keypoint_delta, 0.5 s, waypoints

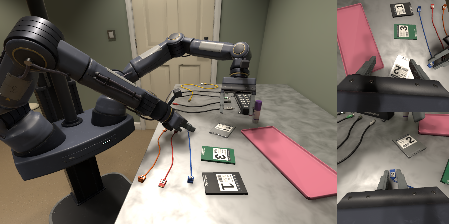R 70 362 620, 70 64 32, 42 0 -91, 19. L 232 284 589, -18 82 -54, -96 -1 30, 87. Camera 377, -2 42 91, 100 5 0

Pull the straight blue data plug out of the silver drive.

R500491501494501508502501488 L499502503497499503494498496
